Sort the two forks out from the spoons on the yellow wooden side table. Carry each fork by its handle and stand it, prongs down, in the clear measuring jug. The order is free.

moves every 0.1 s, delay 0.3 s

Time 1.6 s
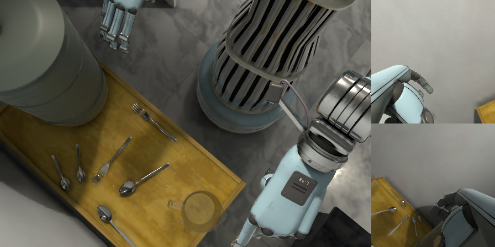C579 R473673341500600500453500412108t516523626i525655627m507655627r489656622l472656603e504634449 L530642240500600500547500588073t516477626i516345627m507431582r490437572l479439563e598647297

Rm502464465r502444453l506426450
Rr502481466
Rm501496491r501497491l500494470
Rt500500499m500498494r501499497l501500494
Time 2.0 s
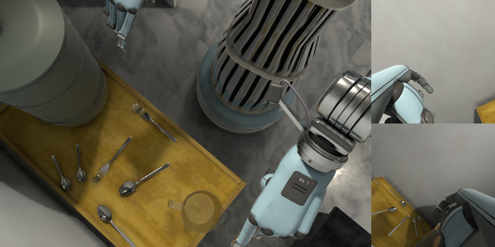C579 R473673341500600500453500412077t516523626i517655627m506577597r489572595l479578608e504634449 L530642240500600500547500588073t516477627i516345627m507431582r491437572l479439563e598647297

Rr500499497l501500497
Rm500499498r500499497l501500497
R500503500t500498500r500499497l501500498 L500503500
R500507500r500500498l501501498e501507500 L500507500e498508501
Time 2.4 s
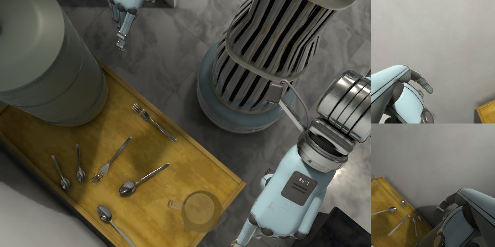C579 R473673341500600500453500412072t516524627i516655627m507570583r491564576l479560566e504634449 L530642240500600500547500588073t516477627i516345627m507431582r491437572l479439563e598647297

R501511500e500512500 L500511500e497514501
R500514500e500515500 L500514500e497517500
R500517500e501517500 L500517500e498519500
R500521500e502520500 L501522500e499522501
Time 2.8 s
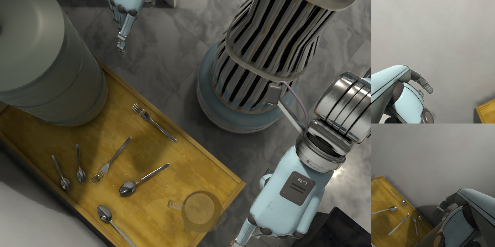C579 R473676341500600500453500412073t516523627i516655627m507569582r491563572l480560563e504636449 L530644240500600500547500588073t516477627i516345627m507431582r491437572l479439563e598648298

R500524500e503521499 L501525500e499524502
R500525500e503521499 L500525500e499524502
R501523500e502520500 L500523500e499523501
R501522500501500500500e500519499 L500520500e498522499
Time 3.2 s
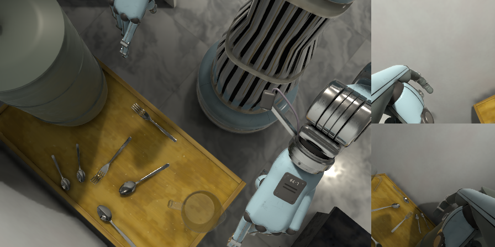C579 R473684341500600500453500412073t516523627i516655627m507569582r491563572l480561562e504643449 L530653240500600500547500588073t516477627i516345627m507431582r491437572l479439563e597657298

R500522500e499519499 L500519500e498521498
R500523500501500499500e499519499 L500520500e498522499
R500524501501500499500e499519499 L500522500e498522499
R500525501501500499500e499519499 L500522500e498523499
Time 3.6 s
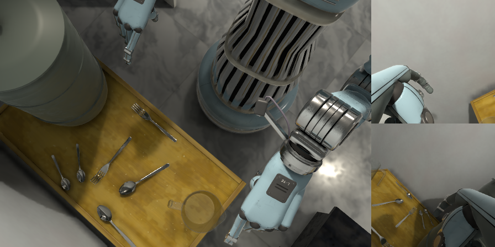C579 R473695341500600501453501412073t516523627i516655627m507569582r491563572l480561562e505652448 L530663240500600500547500588073t516477627i516345627m507431582r491437572l479439563e597667298

R501526501502500499500e499520498 L500522500e498523499
R501524500e499519498 L501521500e497522498
R501524500501500499500e499519498 L501521500e498523499
R500524501502500499500e499518498 L500521500501500500500e497522498
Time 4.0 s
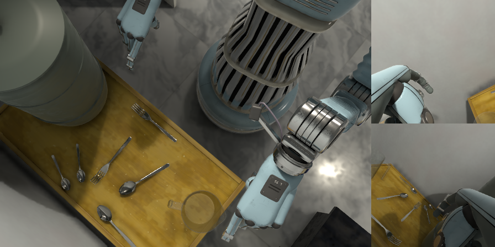C579 R473706342502600503453503412073t516523627i516655627m507569582r491563572l480561562e505660448 L530673240500600500547500588073t516477627i516345627m507431582r491437572l479439563e596677298

R500524501e498518498 L500520500e497521498
R501523500501500499500e498517499 L500519500e497522498
R501525501502500499500e499518498 L500521500e498523498
R500525501502500499500e499518498 L500521500e498523498
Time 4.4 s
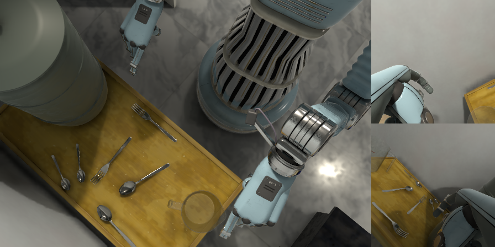C579 R473716342503600505453506412073t516523627i516655627m507569582r491563572l480561562e505669447 L530682240500600501547499588073t516477627i516345627m507431582r491437572l479439563e596687298

R501526501502500499500e499518498 L500521500e498523498
R501525501502500499500e499517498 L500519500e497523498
R501525501502500499500e499517498 L500520500e497523498
R501524501502500499500e498517498 L500520500e497523497
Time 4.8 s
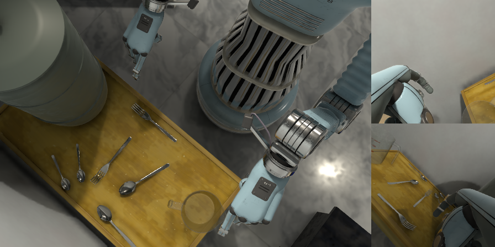C579 R474727342504600508453509412073t516523627i516655627m507569582r491563572l480561562e504677446 L530691240500600501547499588073t516477627i516345627m507431582r491437572l479439563e595697297

R501527501502500499500e499518498 L500521500e497524498
R501527502502500499500e499518497 L500521500e497524498
R501527502503500499500e498518497 L501522500e497524498
R501527502503500499500e498518497 L501521500e497524498
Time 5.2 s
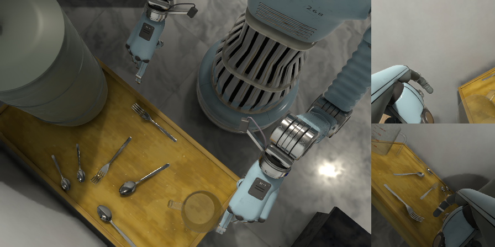C579 R474739343506599511453512413073t516523627i516655627m507569582r491563572l480561562e503684445 L530700240500600501547499588073t516477627i516345627m507431582r491437572l479439563e594707296

R501526501502500498500e498517497 L500520500e497523497
R501524502502500498500e498516498 L500519500e496522497
R501525502502500499500e498516497 L500519500e496523498
R501526502502500499500e498516497 L500519501e496523497
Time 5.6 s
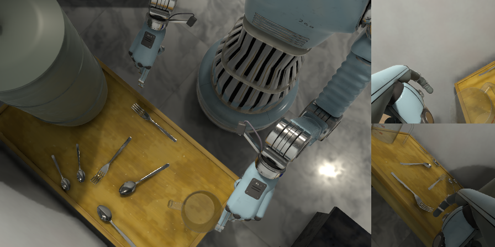C579 R475751344508599515453516413073t516523627i516655627m507569582r491563572l480561562e503692444 L530709240500600501547499588073t516477627i516345627m507431582r491437572l479439563e593718295

R501524502503500499500e498516497 L500518501e495523496
R501520502502500499500e497514498 L501515500e493522495
R501516501501500499500e498511499 L501511500499500500500e493518495
R501511501501500499500e498508499 L500506500e495512497
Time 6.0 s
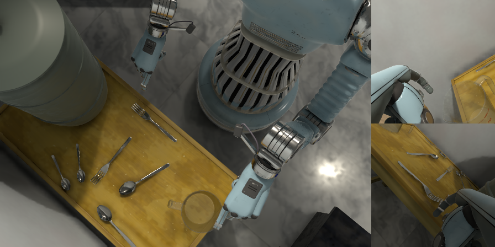C579 R475762345510598518454520414073t516523627i516655627m507569582r491563572l480561562e502699443 L530718240500600501547499588073t516477627i516345627m507431582r491437572l479439563e591728294

R500506501 L500503500e497505500
hold
hold
L500501501
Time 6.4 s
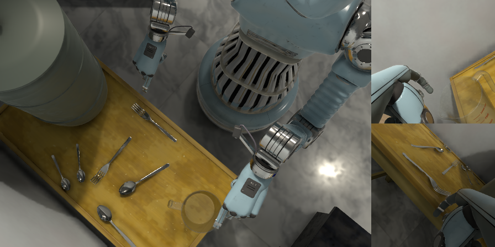C579 R476768345511597520454523414073t516523627i516655627m507569582r491563572l480561562e501704443 L530722240500600500547500588073t516477627i516345627m507431582r491437572l479439563e588736292

hold
hold
hold
hold
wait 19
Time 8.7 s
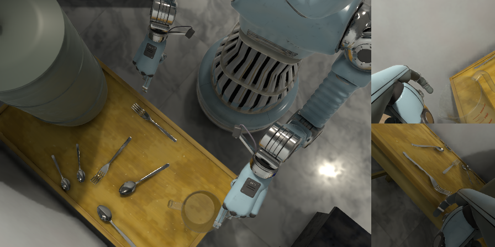C579 R475768345511597520454523414073t516523627i516655627m507569582r491563572l480561562e501704442 L530722240500600500547500588073t516477627i516345627m507431582r491437572l479439563e588736292

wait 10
R499499495501498500500t500511501i500488500 L498501505t500492501i500512500
R498498489501496499500t500521501 L496503512t500490502e506501500
R495498479501493498500t500510500i500488500 L492505522499501500500t500489500i500512500e512501497
R494497470502490498500t500509500i500488500 L488508531499502500500t500489500i500512500e514500495
R492495463502487498500t500504500i500488500 L484511539499503500500t500489499i500512500e511500495
R492495459503486497500t500506499i500488500 L482513544499503500500i500512500e503502503
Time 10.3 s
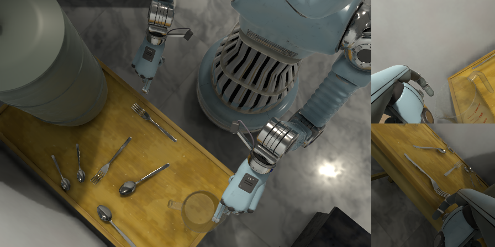C579 R475768342511597521458524413053t516537628i516644627m507569582r491563572l480561562e497705441 L528723244500600500547500588060t516470628i516356627m507431582r491437572l479439563e589736293

R491495457503485497500t500506498i500489499 L481513545499503500500t500496500i500512500e495506513
R491494454502485497500t500505500i499496500 L479514544499504501500i500512500e491507518
R491490450501485498500t500511500 L478514542500504501500i500512500e490506519
R495493456504485497500t500512500 L478515541500504501500t500496498i500505500e489505519
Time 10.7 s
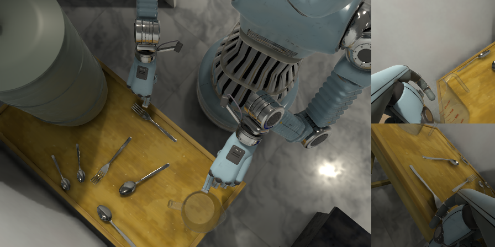C579 R472767328511595529476531408033t516541628i517613627m507569582r491563572l480561562e478708427 L521727262500600497551503586041t516458627i516370627m507431582r491437572l479439563e593737292

R497492461504485498500t500512500 L475514543499504501500t500492500i500505500e488504519
R498493464505485498500t499512499 L473515542499505501500t500488500i500504500
R500492467505485498500t499500500i500498500 L471515540500506501500t500488500
R503492468506485498500t499500500i501497500m500499497r500500497l500500498 L471517537500506502500t499488499
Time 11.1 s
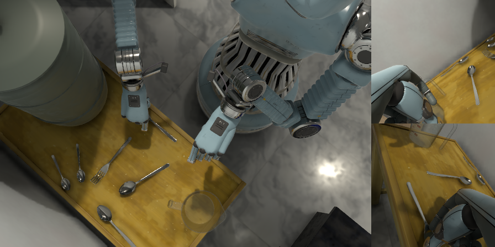C579 R469763308507593536500536407023t517552628i516614628m507569582r491563572l480561562e460708404 L511734279499600495555505583034t516456628i516382627m507431582r491437572l479439563e589740300

R505491470506485499500t499505500i501500500m500499500r500500499l501500500 L469517534500507502500e489500513
R508490472507485500500t500505500i500501500 L467518531500507502500t499499500i500503500m500501498r500500498l501500499e487498507
R511490475508485501500r500500501 L465518527500507503500t499496500i501500500m500501500r500500499l501500500e484493493
R514490479509486501500t500503499l500500501 L463518523501508503500t499498500i500502500m500501499l501500499e480487479
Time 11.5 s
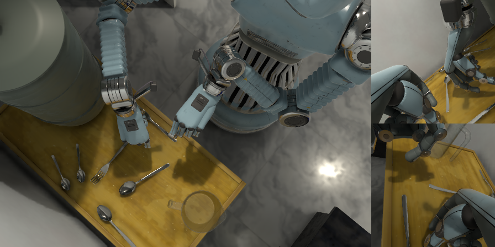C579 R469760294500589546522545413019t516556628i516612628m507569581r491563571l479561561e453708382 L498741296496600493561508579018t517443628i516386627m507430582r491437572l479439563e583741308

R517489484509486501500 L461519519501509503500m501502497r500500497l501500498e476481472
R520488489510486502500t499504499 L459519515501509503500t500496499i500499500m500501500r500500501l501500501e474478471
R523488493510487503500t499501500i500499500l501500500 L458519510501510504500t499500500i500499500r500500501l500500501e474475472
R525488497510488504500t499502500i500501500 L458519505502510504500t499498500i500501500m500501498r499500499l500500499e474472474
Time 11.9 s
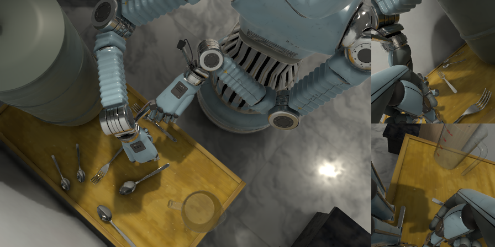C579 R474756285488582556539556427015t517560627i516614628m507570582r491563572l479561562e453706361 L482749308492599493569510571015t517440628i516387627m507430581r491437571l480439562e575738306

R524489501510490504500e506490471 L461517501502509504500t499499500i500501500m500501500r499499500l501500500e476472478
R521491503509492504500i500501500e503487476 L466514498502508503500t499497500i500502500m501501498r500500498l501500499e479475483
R515493503506494503500e501488484 L476509497502506502500m501501496r500500497l501500498e485482488
R510496503503496501500e500491491 L486504497501504502500l501500497e492488493
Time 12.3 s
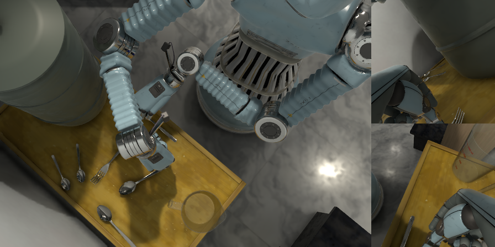C579 R483750283472572564549568445013t517562627i516614628m507570582r491563572l480561562e455703345 L463758312487599495578513561014t517439628i516387627m506430581r491437571l479439561e563727295

R505498502 L494501499t499498499i500498500m500501501r500499502l501500502e497494496
L498500499t499499499i500497500r500500503l500500502
L500500499
Lr500500501l501500501
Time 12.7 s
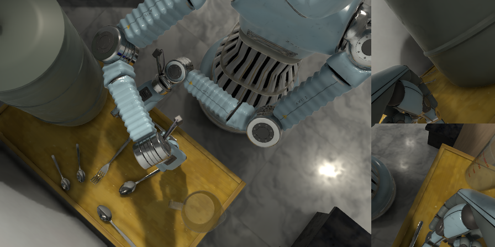C579 R489747284464566566550574454013t517562627i516614628m507570582r491563572l480561562e456699337 L454761311484599497582515555011t517437628i516389627m507430581r491438568l479439559e556719290

Ll501500501
hold
Rt499504499i500496500 L500502500
R501499501e498495499 L501507501e499499499
Rt499504499i500497500e497492499 L501511502e497497499
R501499501t499501500i500498500m500499499 L500512501e497497500
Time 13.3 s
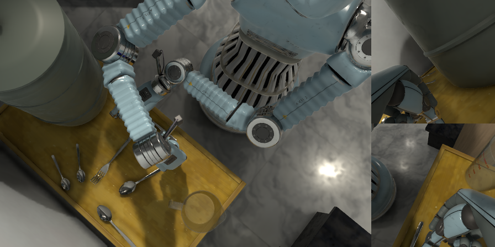C579 R489747285464566566550573454013t517562627i516614628m507570582r491563572l480561562e456698337 L454761311484599497582515555012t517437627i516386627m507430581r491437572l480439562e556718290

Rt499502500i500497500m500499496r499500497l500500498e498494499 L499511501e496497501
Ri500500499m500499500r499500500l501500500 L499510502e496497500
R500499500i500501500 L499507501e496497500
Ri500501500r500500501
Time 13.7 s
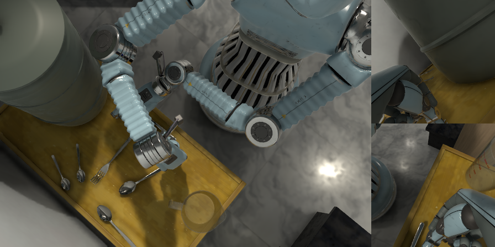C579 R489747285464566566550573454009t517565627i516611628m507570581r491563572l480561562e455696337 L454766311484599497582515555012t517437627i516386627m507430581r491437572l479439563e555718290

R500500500501500500500
Lt499500500
hold
R498501503t499506501i500495500
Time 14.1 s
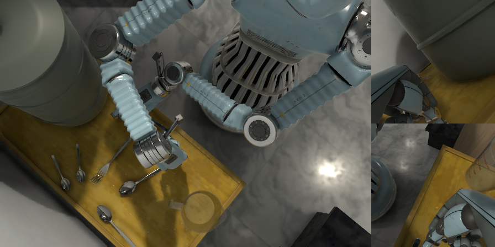C579 R489747285464566566550573454007t517566627i516611627m506569581r490563572l479561562e455696337 L453768312484599498582515555012t517436627i516386627m507430581r491437572l479439563e554716290

R496503509499499498500t499508500
R495506513t500506499i500495500
R495509514499499499500t499501500i500499500 L501504500
R496509511i500498499m500500497r500500498l501500498
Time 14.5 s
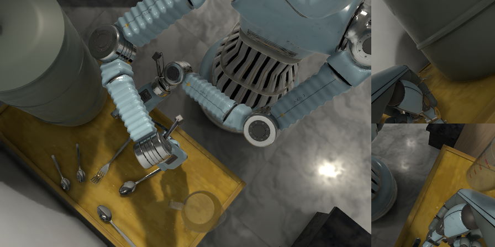C579 R489747285464565567550574455006t517567627i516610627m506569581r491563572l480561562e455696337 L453768312484599498582515555012t517436627i516386627m507431581r491437572l479439563e554716290

R497507508t500501500i500499500m499500500r499500500l501500500 Lm499500500
R498504504t499498500i500497500m500501498r500500498l501500499
Rt499499500m500501501r500500501l500500502
R500500501t499499500i500497500m500501501
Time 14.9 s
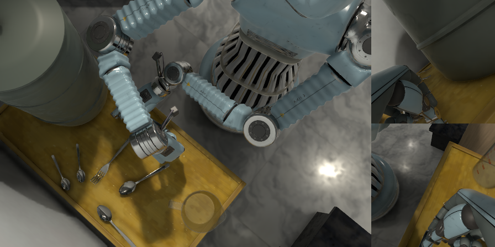C579 R487751291465567565552572455000t518573628i516607627m506568582r491563571l480561562e453697344 L453768312484599498582515555011t516436627i516386627m507431581r491437572l479439563e554716290

Rt499505499i500495500m500501501l501500501
Rt499507499
Rl501500500
Rt499500500i500495500
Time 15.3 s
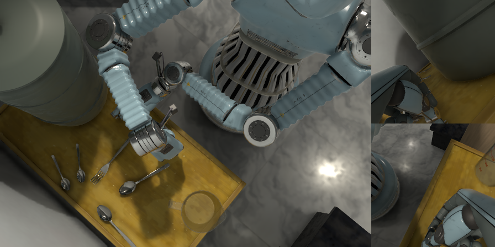C579 R486752292465567565552572455000t518573627i517606627m506568581r491563572l479561563e452698345 L454768312484599498582515555012t516436627i516386627m506430581r491437572l479439563e554716290

Rt498503499m501499501 Lt499500500m501501500
Rt499508498i501495500m500500501
Ri501494500m500500501
Ri501494500
Ri501494500
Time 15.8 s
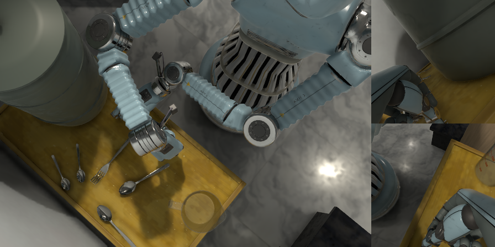C579 R486752292465567566552572455000t518576627i517604628m506569581r491563572l479561563e452698345 L454768312484599498582515555011t516436627i516386627m506430581r491437572l479439563e554716290

Ri501494500
Rt499499500i500499499
Rt499502499i500497498m500499499r500500499l501500499 Lt499501500
Rt499505498i500495498m501499496r500500496l501500497
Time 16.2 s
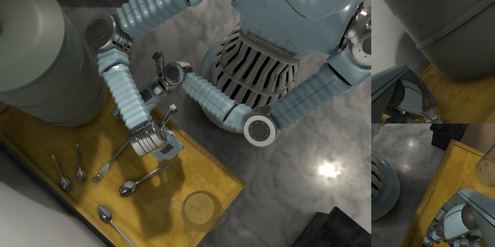C579 R486752292465567565552572455000t518581626i518599628m506570581r491563572l479561563e452698345 L454768312484599498582515555011t516436627i516386627m506430581r491437572l479439563e554716290

Rt499507498i500493498l501500496
Rm501499496r500500496
Rm501499496r500500496l501500497
Rm500499496r499500496l501500497
Rr499500496l501500497
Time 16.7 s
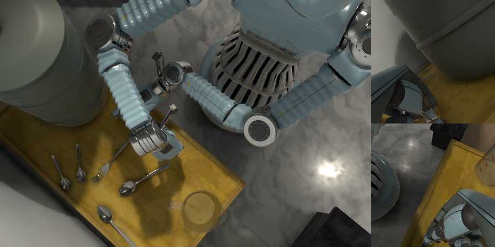C579 R486752292465567565552572455000t518581626i518597627m507571580r491563568l480561559e452698345 L454768312484599498582515555011t516436627i516386627m506430581r491437572l479439563e554716290

Rt498506498r499500496l500500497 Lt500501500
Rr500500496l500500497 L500503500
R501497499 L500499500
R501493498t499508497i501492498m501499496r500501497l500501497 L500494501
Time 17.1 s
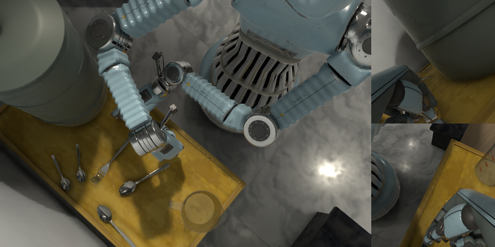C579 R486752292465567566552572455000t518582626i518597627m507571579r491562564l479561556e452698345 L454768312484599498582515555011t516436627i516386627m506430581r491437572l479439563e554716290

R503484497499501499500 L499489502499501501500
R505475495 L497486503498501501500e493488495
R508464490498501498500r499502498l501501499 L496485503497502500500t501500500e488481493
R511456485497502496500e497475485 L496486503496504499500e490483493
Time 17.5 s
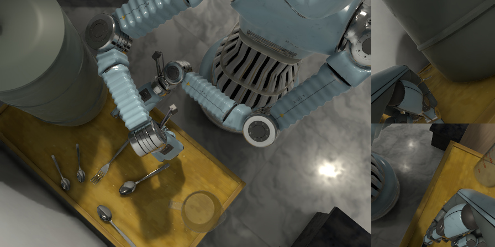C579 R487750291465567565552572454000t518582626i518597627m507571579r491562560l479562552e452697344 L453766312484599498582515555012t517437627i516386627m506431581r491437572l479439563e554716290

R514454480496502495500e497470482 L498489501494506499500
R515457475496503495500e502476480 L500492498492507500500t499500500
R516461470495504494500 L502497496491508500500e504498492
R517464467494504493500 L503500495491509499500e506499491
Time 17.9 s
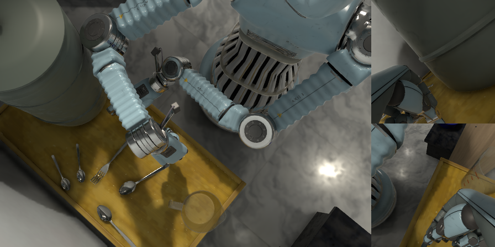C579 R491733286469571563554568450000t518582626i518597627m507571579r490564558l479563551e451690340 L452760313484598493585517550012t518437627i516386627m506431581r491437572l479439563e550710287

R517467465494503493500 L504501494490510499500
R517467465493503493500 L504499494489511500500
R517468465493503493500 L505499494489511499500
R517469465493503493500 L504499493488511499500
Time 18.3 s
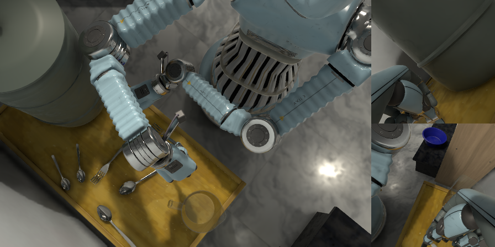C579 R498717273480578559558558442000t519582626i518597627m507571579r490564558l479563551e453682331 L452759311483597482591522536012t517437627i516386627m506431581r491437572l479439563e551708284

R517471465493503493500 L504499494488511499500
R516472465493503494500 L505499493488511499500
R515474466494503494500 L505499494488512499500e502486487
R514477468494502494500 L504499493488512499500t499499500e501484488
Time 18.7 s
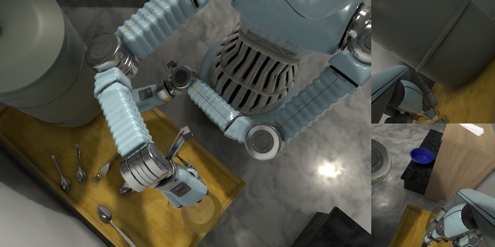C579 R507704257491585552561546435000t519582626i518597627m507571579r490564558l479563551e460677320 L454759307480592468595526516012t517437627i516386627m506431581r491437572l479439563e553704278

R512480470493502495500 L504499494487512499500e502485489
R511482472493502495500 L504498494487512499500e502486490
R510486473494501496500 L504498494487513499500e502485490
R509490475495500496500 L504498494487513499500e501485491
